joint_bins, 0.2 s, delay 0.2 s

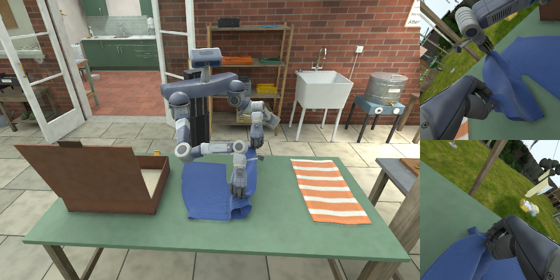R joints 17 68 -66 69 23 -95 75, 639 -153 915, 0 0 -100, 79 -61 0, 0, tips 18 45 121, 22 60 126, 4 57 125, -13 53 122, -28 55 109. L joints 42 61 -60 120 60 -94 20, 424 93 998, 0 0 -100, -77 63 0, 0, tips 17 -46 122, 20 -62 126, 4 -59 125, -13 -54 122, -28 -55 109. Torso joints 549. Base. Camera 1283 -701 1744, -74 43 -52, 51 86 -2

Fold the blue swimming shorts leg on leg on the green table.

137 130 126 139 132 123 127 0 128 128 128 128 128 128 128 128 128 128 128 128 128 128 128 112 139 133 132 130 119 150 0 128 127 128 128 128 128 128 128 128 128 128 128 128 128 128 128 128 128 128
